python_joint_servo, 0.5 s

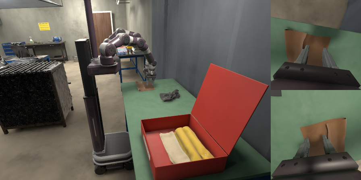R joints -32 66 27 52 6 40 -62, 446 66 51, -12 0 -99, -99 2 12, 46. L joints 6 52 42 64 -2 29 -96, 449 235 50, -12 0 -99, 99 -2 -12, 46. Torso joints 887. Base. Camera 111 -1379 631, 11 91 -40, 99 -14 -4
right.servo_j([-0.553, 1.159, 0.475, 0.914, 0.104, 0.694, -1.082])
right.gripper.move(0.046)
left.servo_j([0.109, 0.916, 0.728, 1.110, -0.030, 0.506, -1.672])
left.gripper.move(0.046)
torso.move(0.887)
base.move(0.000, 0.000, 0.000)

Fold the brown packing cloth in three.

right.servo_j([-0.549, 1.190, 0.473, 0.878, 0.004, 0.596, -1.007])
left.servo_j([0.106, 0.940, 0.735, 1.075, -0.005, 0.393, -1.691])
